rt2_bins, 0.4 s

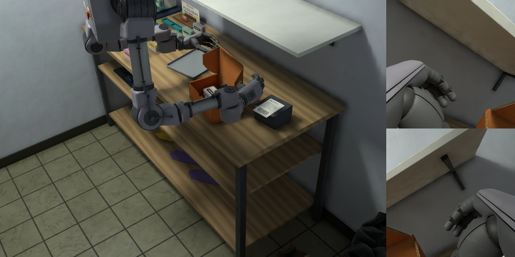R 458 -157 210, 29 92 -26, 93 -21 30, 40, tips 14 20 124, 23 75 126, 5 75 126, -13 75 122, -34 75 109. L 443 162 210, 53 -81 -26, -85 -46 -26, 44, tips 15 -17 124, 23 -76 125, 5 -76 125, -13 -76 122, -34 -77 109. Base. Camera -238 -1514 1205, 25 74 -63, 93 -36 -6

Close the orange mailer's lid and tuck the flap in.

0 132 131 128 127 131 134 148 128 127 128 128 128 128 128 128 128 128 128 128 128 128 128 129 121 128 128 126 133 145 128 127 128 128 129 128 128 128 128 128 128 128 128 128 128 128 128 128
